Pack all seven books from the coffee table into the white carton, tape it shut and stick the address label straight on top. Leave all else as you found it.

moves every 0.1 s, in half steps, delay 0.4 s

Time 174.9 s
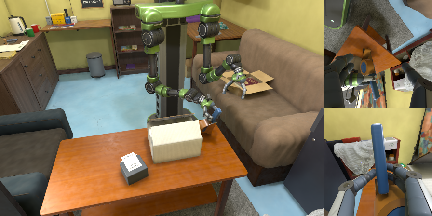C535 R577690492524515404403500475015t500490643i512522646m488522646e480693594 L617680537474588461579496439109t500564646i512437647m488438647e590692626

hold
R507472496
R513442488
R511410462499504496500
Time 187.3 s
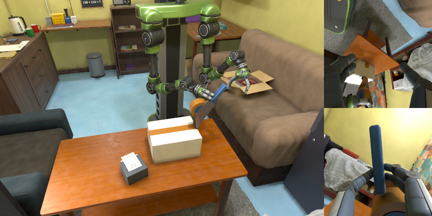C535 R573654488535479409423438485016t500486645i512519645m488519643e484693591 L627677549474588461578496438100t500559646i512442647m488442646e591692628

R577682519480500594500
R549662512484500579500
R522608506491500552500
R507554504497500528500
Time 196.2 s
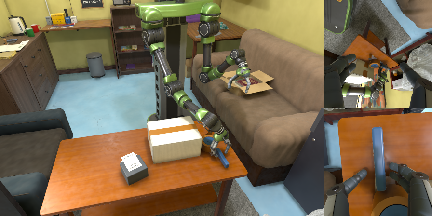C535 R584729456507596474403500475050t500466645i512533647m488533647e517668538 L627674549474588461579496439100t500559646i512442647m488442646e591691628

R500448500e501444498 L498448501e508446490
R498450501e501444498 L499452502e506446492
R498450501e501444498 L499450502e506446492
R498450501e501444498 L499450502e506446492
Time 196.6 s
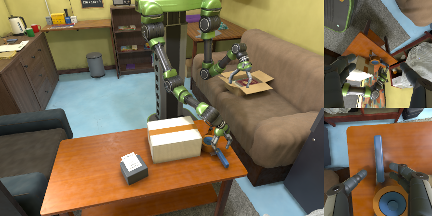C535 R584719456507596474403500475050t500466645i512533647m488533647e517660539 L627664549474588461579496439100t500559646i512442647m488442646e592682627

R500448500e501444498 L498450501e508446492
R500450500e501446498 L498450501e508446492
R501448502e501446498 L498450501e508446490
R499450502e502446499 L501450502e508446492
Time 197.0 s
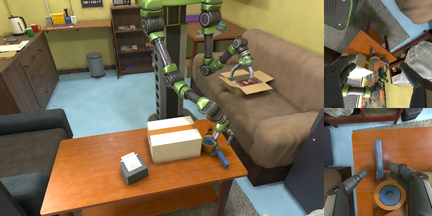C535 R584710456507596474403500475050t500466645i512533647m488533647e517651539 L627655549474588461579496439100t500559646i512442647m488442646e592674627

R499450502e501446498 L499450502e506446492
R498452501e501444498 L499452502e506446492
R498456501e503444497 L499458502e501448498
R498466501e503450497 L498468501e500454500
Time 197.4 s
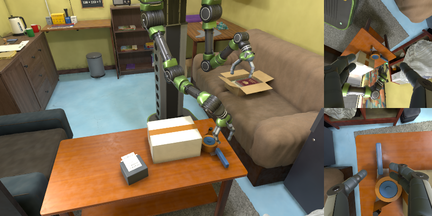C535 R584702456507596474403500475050t500466645i512533647m488533647e517642538 L627647549474588461579496439100t500559646i512442647m488442646e592665627

Le500470500
hold
hold
R500500500
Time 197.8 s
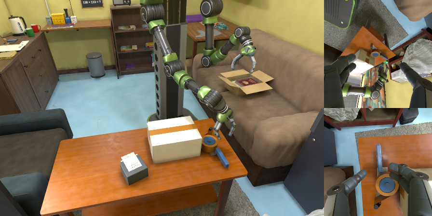C535 R584693456507596474403500475050t500466645i512533647m488533647e517633538 L627638550474588461579496439100t500559646i512442647m488442646e591656627

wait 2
L499500502
R488496501497498503500t500508500i500492500m500495500 L493504498500502500500t500492500i500508500m500509500
R467488500493492504500t500510500i500490500 L481510493502504499500t500489500i500512500m500513500
R430484500486484510500t500505500i500495500m500495500 L459522478502510501500t500489500i500512500m500513500
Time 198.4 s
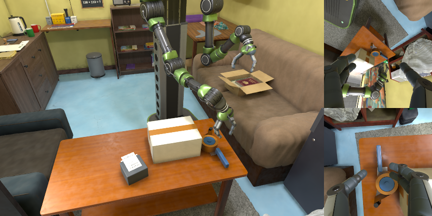C535 R584692456507596474403500475050t500466645i512533647m488533647e517630538 L627637549474588461579496439100t500559646i512442647m488442646e590652628

R388486499477472514500t500504500i500496500m500495500 L432536462505516503500t500489500i500512500m500513500
R355490499470464520500t500502500m500495500 L409550446505522505500t500489500i500512500m500512500
R335492500465458524500t500502500m500498500 L394560437507526504500t500489500i500512500m500512500
R326492499464456526500t500509497i500493498m500494498 L387564433507528504500t500488500i500512500m500512500
R322490500464454526500t500502499i500498499m500498499 L385566431507528504500t500488500i500512500m500512500
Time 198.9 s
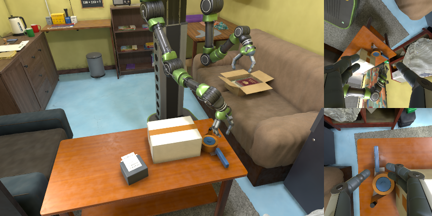C535 R580690456506596471404497471036t500474645i512525647m488529647e514632541 L625639548473589462577496437079t500549646i512453647m488453646e590653629

R322490500464454526500t500498501i500501500m500499500 L382564430508528506500t500488500i500512500m500512500
R322488500462456527500 L384564429506528507500t500487500i500512500m500512500
R322488500462456527500i500502501 L384566429506528507500i500508500m500507500
R321488498462456527500 L384566429506528507500t500491497i500507498m500506498
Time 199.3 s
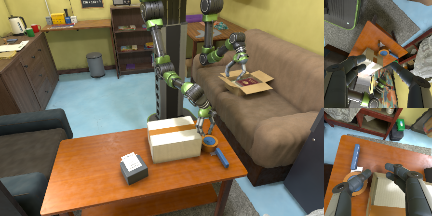C535 R554688455503589454414479453028t500478645i512522646m488524646e502642551 L609648538466589470568501427052t500536646i512467647m488468646e588653629

R321492498462454527500 L382566430508528506500t500496500i500503500m500503500
R321496498462454527500 L382564430507530504500t500493498i500505499m500505499
R324504499462454527500 L384564429505530505500t500484493i500512496m500512496
R328514500462456527500 L384564429506528507500t500498500i500502500m500501500
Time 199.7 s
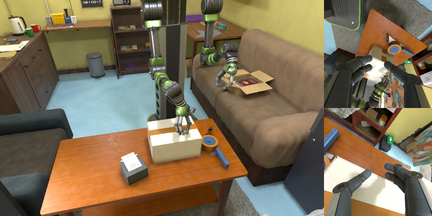C535 R524686454505577437434455440029t500476645i512523646m488523646e490648562 L589658526459589481555507417023t500521646i512480647m488481647e587652625

R335530502462456527500 L388564430506528507500t500493497i500506498m500506498
R343546502462456527500 L391560434506526507500t500509504i500495502m500495502
R350566505462454527500 L408552444505522505500m500496502
R357582507462454527500 L431538458503516503500i500495502
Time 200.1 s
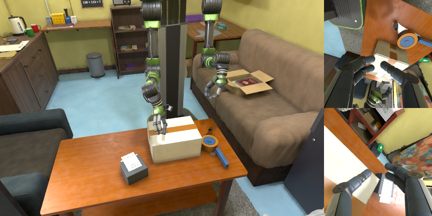C535 R494685453514563423458434438030t500476646i512523647m488523646e483651570 L569669515455589492539512409006t500511643i512487645m488488645e585651615

R364594509462456527500 L458524474501510502500
R373604511464456526500 L480512487
R395606511467462523500
R430606510475472517500
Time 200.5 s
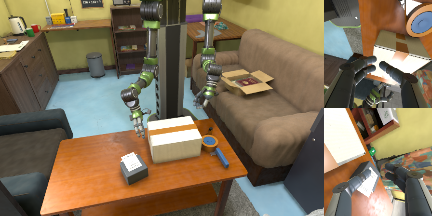C535 R467691453527548416485416447030t500476646i512523647m488523646e477651572 L550680504452587504524517405009t500513644i512487645m488487645e582647603

R465586509485482512500
R487552506
R497522505
hold
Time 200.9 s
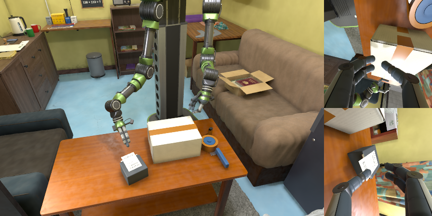C535 R446707454544534417509406466030t500476646i512523647m488523646e467647564 L545683500451587506520518404014t500516645i512485646m488486646e580645598

hold
hold
hold
hold
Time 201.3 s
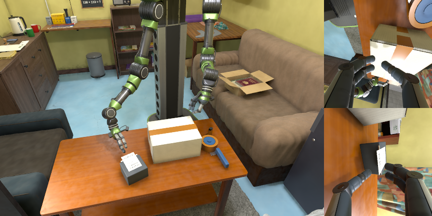C535 R441718455548531418516405474030t500476646i512523647m488523646e461644558 L545683500451587506520518404014t500516645i512485646m488486646e580645598

hold
L503500503
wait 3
R504502493
R510504485
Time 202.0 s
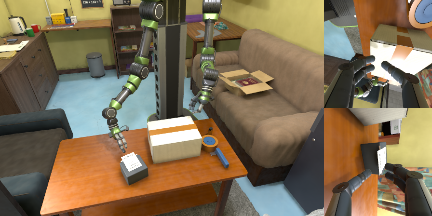C535 R441718455548531418516405473030t500476646i512523647m488523646e461644558 L545683500451587506520518404014t500516645i512485646m488486646e580645598

R519506472
R526508464500502500500
R527508460
R523508463
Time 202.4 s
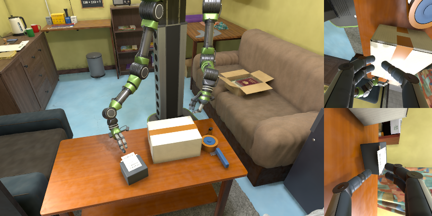C535 R441718454548531418516405473030t500476646i512523647m488523646e461644558 L545683500451587506520518404014t500516645i512485646m488486646e580645599

R519506470
R515504477t500504500i500496500m500497500
R509502485t500505500i500495500m500496500
Rt500505500i500495500m500496500
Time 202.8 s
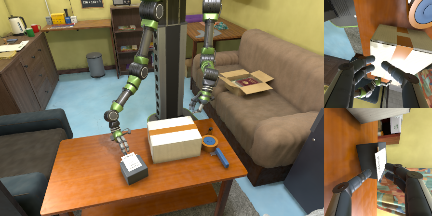C535 R445719448548531418516405473030t500476646i512523647m488523646e460642553 L545683500451587506520518404014t500516645i512485646m488486646e580645599

Rt500505500i500495500m500496500
Rt500505500i500495500m500496500
Rt500505500i500495500m500496500
Rt500505500i500495500m500496500
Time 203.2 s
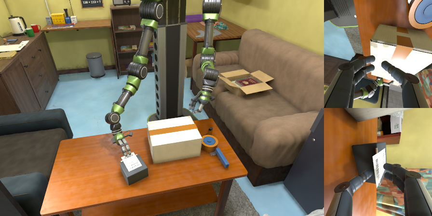C535 R448720444548531418516405473023t500480646i512520647m488520646e460639549 L545683500451587506520518404014t500516645i512485646m488486646e580645599

Rt500505500i500495500m500496500
Rt500505500i500495500m500496500
Rt500505500i500495500m500496500
Rt500505500i500495500m500496500
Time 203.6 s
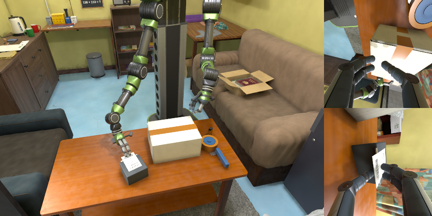C535 R448720444548531418516405473012t500486646i512514647m488516646e460639548 L545683500451587506520518404014t500516645i512485646m488486646e580645599

Ri500495500m500496500
Rt500501500i500499500m500496501
Ri500500499m500496500
Rt500503499i500497499m500499500
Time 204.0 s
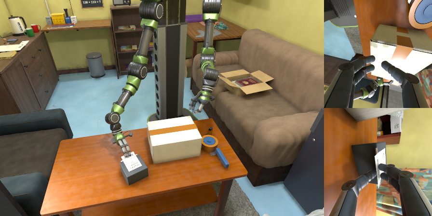C535 R448720444548531418516405473001t500492646i512509647m488511646e459639548 L545683500451587506520518404014t500516645i512485646m488486646e580645599

Rt500507497i500493498m500498498
Rt500511495i500490497m500495497
Rt500512494i500489495m500492496
hold
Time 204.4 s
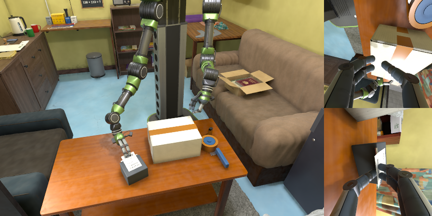C535 R448720444548531418516405473000t500492646i512508647m488508647e459639548 L545683500451587506520518404014t500516645i512485646m488486646e580645599

hold
hold
hold
hold
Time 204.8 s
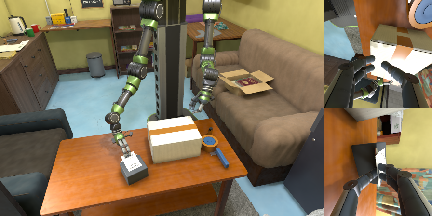C535 R448720444548531418516405473000t500494646i512507647m488508646e459639548 L545683500451587506520518404014t500516645i512485646m488486646e580645599

hold
R499502504
R494496510
R491488519
R483480531 L501500502
R479468539
R478450541498494501500
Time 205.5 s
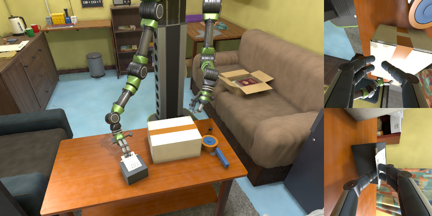C535 R448720444548531418516405473000t500494645i512507647m488508646e459639548 L545683500451587506520518404014t500516645i512485646m488486646e580645599

R476430542499486502500
R476410542501480502500
R476396544501474504500
R494396547501468504500
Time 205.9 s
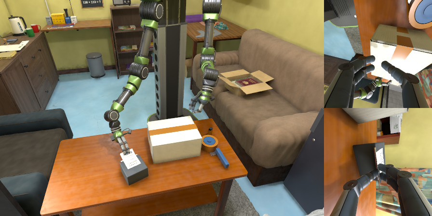C535 R445717448548531418516405473000t500495645i512507647m488508646e461643554 L545683500451587506520518404014t500516645i512485646m488486646e580645599

R518402551502462506500
R557414557502452506500
R587424564504446507500
R611430568504440507500
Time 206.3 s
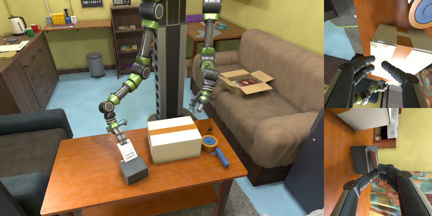C535 R441703455555532423520405474000t500495645i512507647m488508646e463646562 L545683500451587506520518404014t500516645i512485646m488486646e580645599

R622434569504438507500
R626438568504436507500
R629446565503438505500
R636460559503440505500
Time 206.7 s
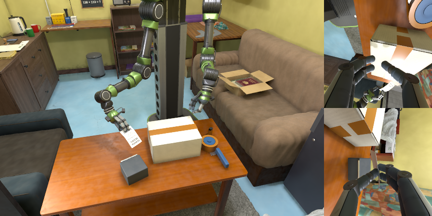C535 R448688465571536439529407479000t500495645i512507647m488508646e465647565 L545683500451587506520518404014t500516645i512485646m488486646e580645598

R644478551503444505500
R649490545502448506500
R651500541502450506500t500509496m500491496
R650504541502454506500
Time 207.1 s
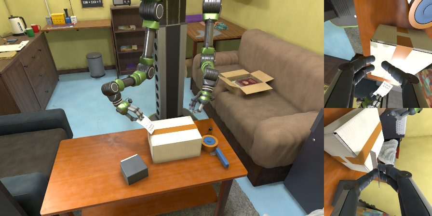C535 R469677477585541468540409488000t500495645i512507647m488508646e471649568 L545683500451587506520518404014t500516645i512485646m488486646e580645598

R640504535501458504500
R612504530499468504500
R578502521499476502500
R543502513
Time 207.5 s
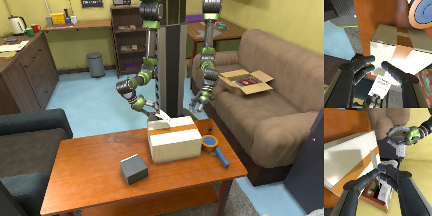C535 R494675485589545496545411500000t500495645i512507647m488508646e477650569 L545683500451587506520518404014t500516645i512485646m488486646e580645598

hold
hold
hold
hold
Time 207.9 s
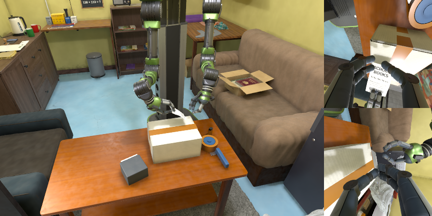C535 R514675491587548514547412509000t500495645i512507647m488508646e482650569 L545683500451587506520518404014t500516645i512485646m488486646e580645598

R505514503501500502500
R509528502501500504500 L501502502
R509542502500498508500 L489506499
R504550501499498513500 L476512496
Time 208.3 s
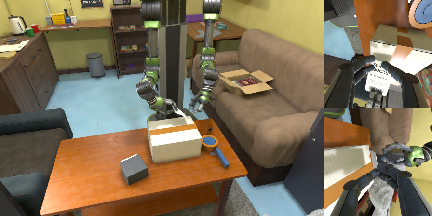C535 R516675491586548516546412511000t500495645i512507647m488508646e482650569 L545683500451587506520518404014t500516645i512485646m488486646e580645598

R494552500498500517500 L450522491
R485550498497500519500 L428532486
R479548497495500520500 L417542485
R479546497495500522500 L419546484
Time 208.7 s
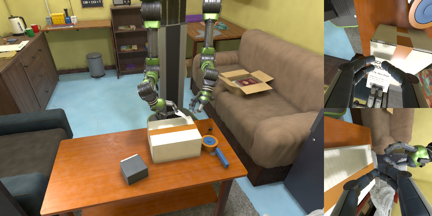C535 R517679491585549517548413510000t500495645i512507647m488508646e483650569 L545683500451587506520518404014t500516645i512485646m488486646e580645598

R481542499495500522500 L437548488
R485532500497500519500 L457550493
R492520500 L472546497
L481538499
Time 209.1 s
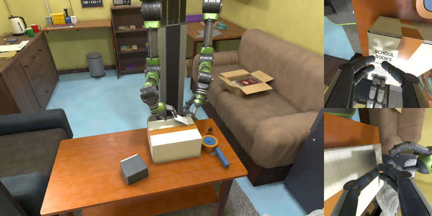C535 R515688491580558517556418512000t500495645i512507647m488508646e483650570 L534688498451587507520518404014t500516645i512485646m488486646e576644595

L490524501
hold
hold
R498500501 Lt500503502
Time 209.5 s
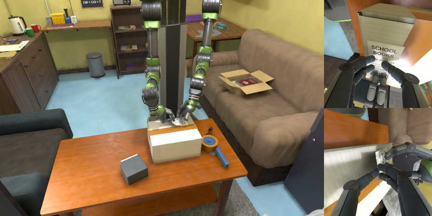C535 R512694490573566516565425513000t500495645i512507647m488508646e484651570 L525696496451587507520518404014t500516645i512485646m488486646e573642592

L499510504502500501500t500504502
Lt500505503
hold
Lt500506503
